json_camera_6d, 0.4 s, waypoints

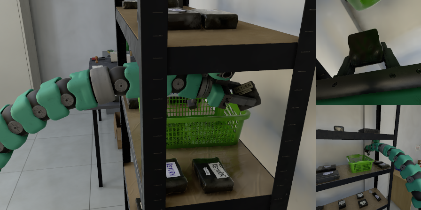R 250 -28 846, 96 18 23, -7 -64 77, 50. Camera 1549, 0 -93 -38
{"arm": {"position": [0.250, -0.028, 0.846], "rotation": [-0.286, 0.751, 0.595, -0.069, -0.635, 0.769], "gripper": 0.050}}

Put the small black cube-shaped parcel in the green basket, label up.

{"arm": {"position": [0.216, -0.022, 0.934], "rotation": [-0.393, 0.825, 0.405, -0.156, -0.494, 0.855], "gripper": 0.046}}
